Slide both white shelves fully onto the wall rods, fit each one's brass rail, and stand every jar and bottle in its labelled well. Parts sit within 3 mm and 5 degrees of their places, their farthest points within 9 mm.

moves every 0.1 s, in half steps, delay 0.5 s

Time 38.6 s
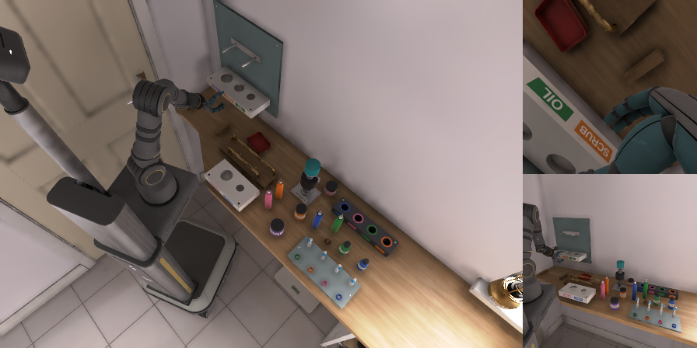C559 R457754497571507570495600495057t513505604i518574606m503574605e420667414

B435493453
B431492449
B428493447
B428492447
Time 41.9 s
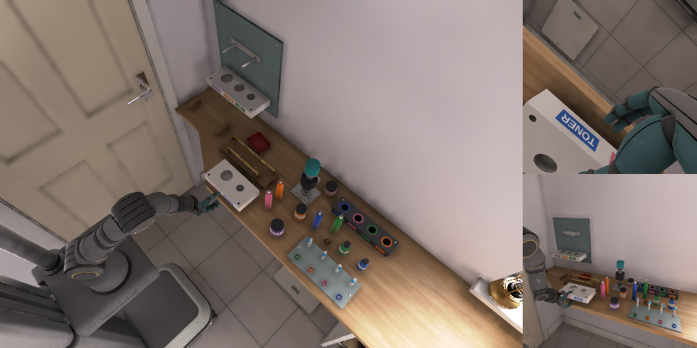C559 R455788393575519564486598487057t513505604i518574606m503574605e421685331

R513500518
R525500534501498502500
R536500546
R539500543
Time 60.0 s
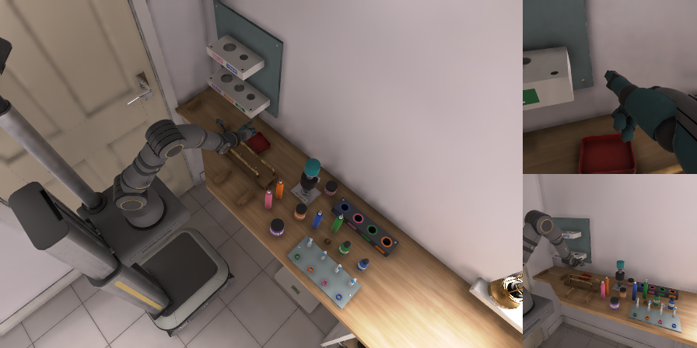C559 R480768463486570570598502518000t554580567i519551576m504552580e434676383

R519534479479472471500
R517530483481474474500
R514526485485478479500
R508514491491486487500
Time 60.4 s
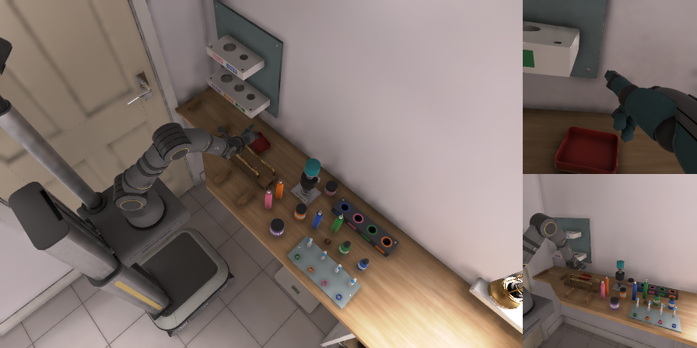C559 R483775460487581557593490536000t554580567i519551576m504552580e437679383

R504508495
hold
hold
hold
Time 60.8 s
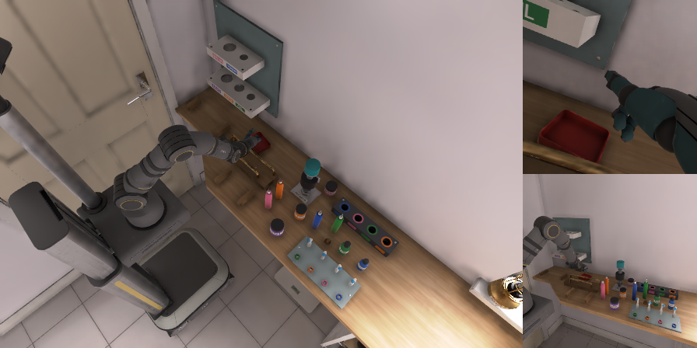C559 R487781456492589544583482553000t554580567i519551576m504552580e440682384

hold
hold
hold
R498498501
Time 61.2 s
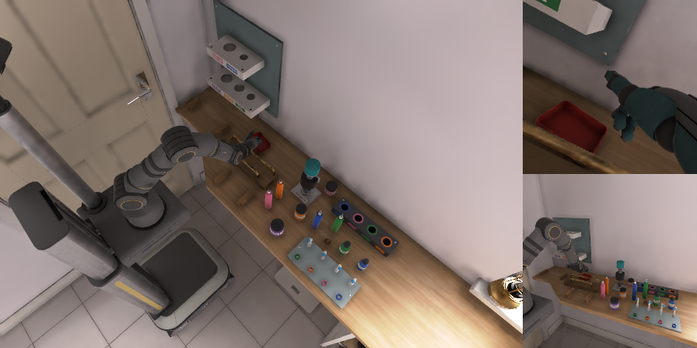C559 R488783454495592540578479559000t554580567i519551576m504552580e441683384

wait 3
R500522510
R499544518
R496562525
R495564526
R490556520
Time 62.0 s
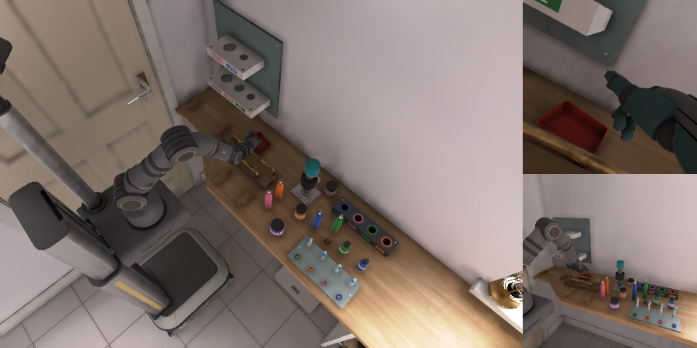C559 R488783455495592540578479559000t554580567i519551576m504552580e441683384

R485548511i500497496m500497495
R480538500i500499499m500499499
R478530494t499501500i500499498m500499498
R482518493t497502500i500498498m500498498
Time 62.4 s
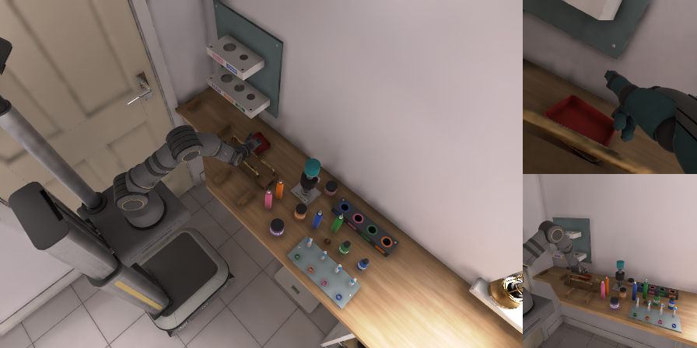C559 R487790458494592540578480559000t554580567i519551576m504552580e443687387

Rt496502499
Rt501499500m500499499
R500500500498500501500i500498495m500498495
R500500500i500496491m500495490
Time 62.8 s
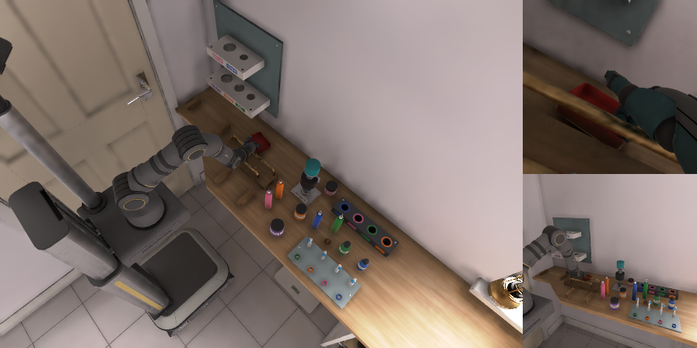C559 R485798459494592540578479559000t554580567i519550575m504551578e445693392

Ri500495491m500494490
Ri500499499m500494490
Ri499500500m500498497
Rt500501500
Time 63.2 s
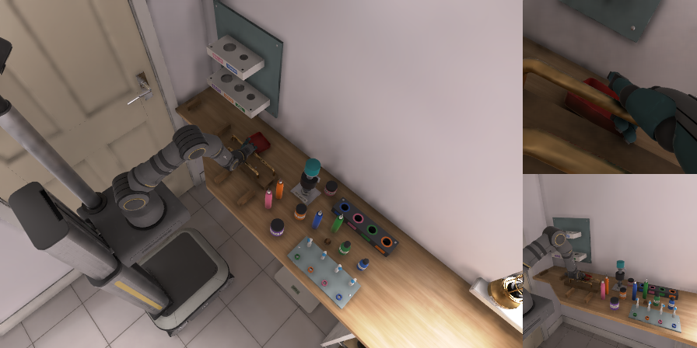C559 R483800459495592540578479558000t552581567i519548572m504549576e446694393

Rt498501500i500500499m500500499
Rt496502499m500500499
Rt498501500i501499498
R499500498t496502499m500500499
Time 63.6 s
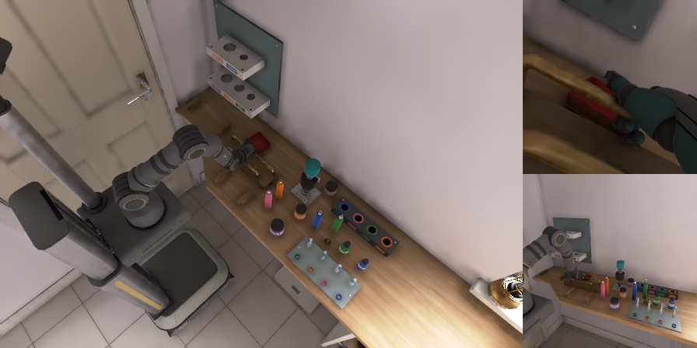C559 R483800459494592539579480559000t554580567i519544565m504542563e445694394

Rt496502499m500500498
Rt497501499i500499498
R500500500t497501499m500500498
R501500502m500500498
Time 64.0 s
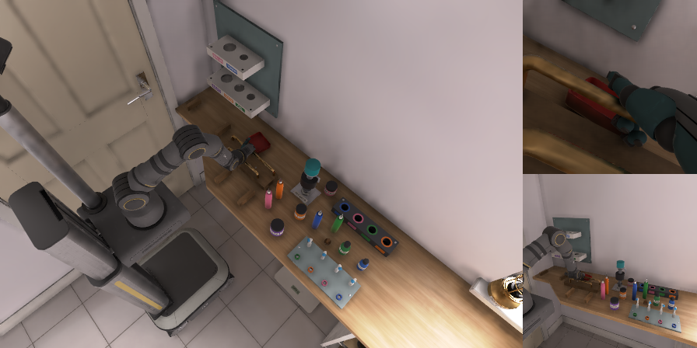C559 R483800459494592539579480559000t551582567i519544565m504542563e445694394

R502502503i500500498
R505502504t499500500m500500498
R506504505m500500498
Ri500500498m500500498
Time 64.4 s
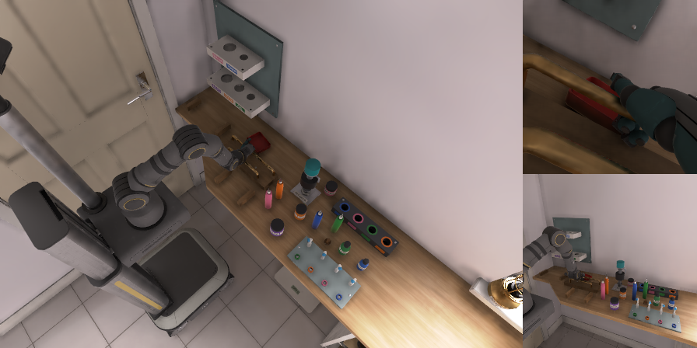C559 R483800459494592539579480559000t548583566i519543563m504542561e445694394

Rm500500498
Rm500500498
Rt503499501i500500498m500500498
Rt505498501m500500498
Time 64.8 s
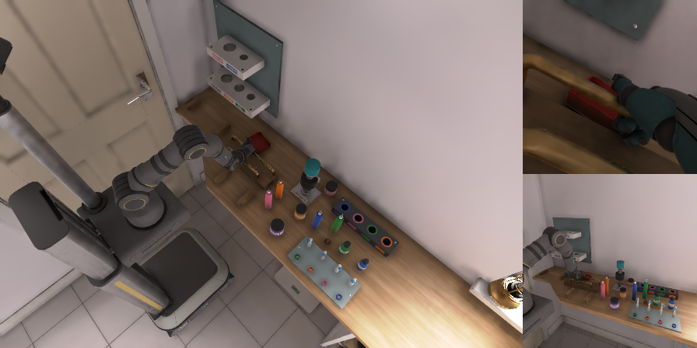C559 R483800459494592539579480559000t546584565i519542562m504542559e446694394

Rt507497502
Rt506497501i500500498
Ri500500497m500500497
hold
Ri500500497
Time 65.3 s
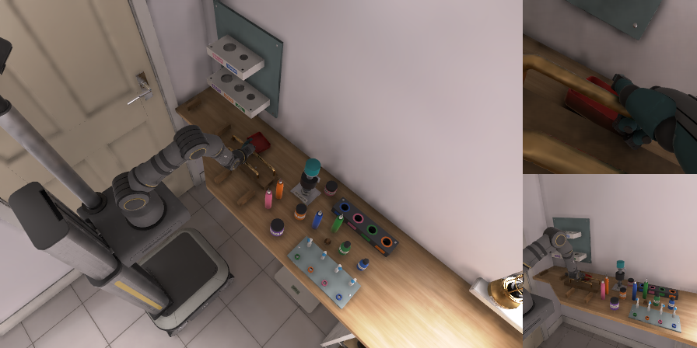C559 R484801460494592539579480559000t546584565i519542561m504542556e446695394

Ri500500497m500501497
Rm500501497
Ri500500497
Ri500500497m500501497
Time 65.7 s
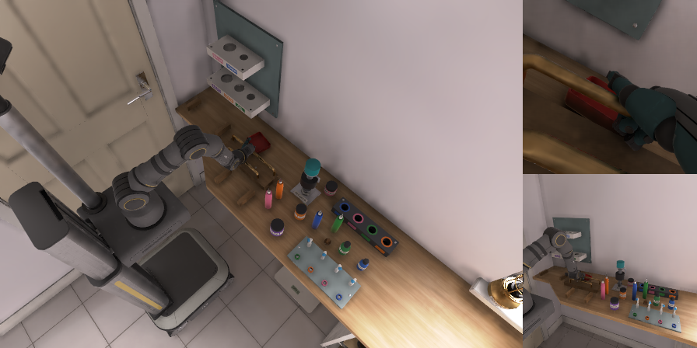C559 R484801460494592539579480559000t553581566i519542560m504542554e446695394

Ri500500497m500501497
Ri500500497m500501497
Ri500500497m500501497
Ri500500497m500501497
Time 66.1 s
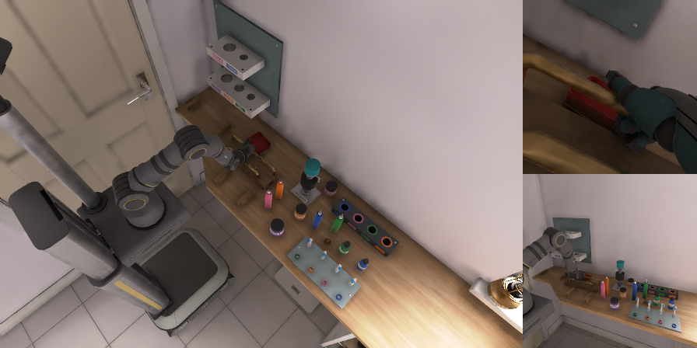C559 R484801460494592539579480559000t553581566i519541558m504541552e446695394

Ri501500497m500501497
Ri501500497m500501497
Ri500500497m500501497
Ri500501497m500501497
Ri500501497m500501497
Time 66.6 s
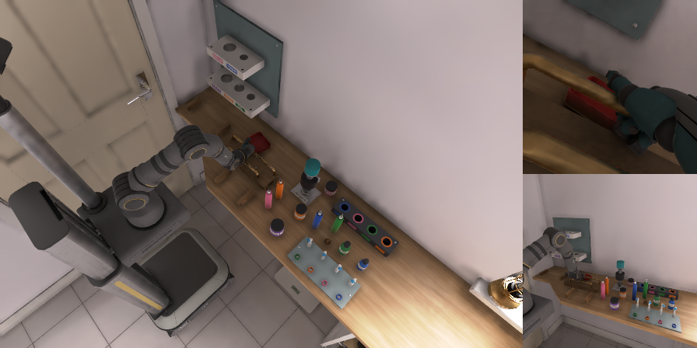C559 R484801460494592539579480559000t553581566i519539556m504540550e446695394

R500498500
R500494500i500501498m500501497
R500490500i500501498
R499488498i500501498
